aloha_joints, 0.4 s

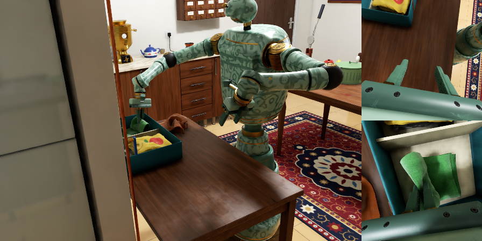R joints 76 40 -84 75 102 -73 -38, 588 -234 871, 18 23 -95, 98 0 19, 9. L joints 75 82 -69 109 139 -88 -43, 415 341 1028, 7 -50 -86, -100 0 -8, 60. Torso joints 342. Base. Camera 1100 1284 1520, -41 -83 -38, -88 46 -5
[1.310, 1.436, -1.202, 1.907, 2.425, -1.539, -0.746, 0.55, 1.322, 0.702, -1.463, 1.306, 1.787, -1.277, -0.663, 0.08, 0.342, 0.000, 0.000, 0.000]

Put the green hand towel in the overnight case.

[1.310, 1.436, -1.202, 1.907, 2.426, -1.539, -0.746, 0.55, 1.303, 0.610, -1.465, 1.122, 1.906, -1.373, -0.729, 0.05, 0.342, 0.000, 0.000, 0.000]
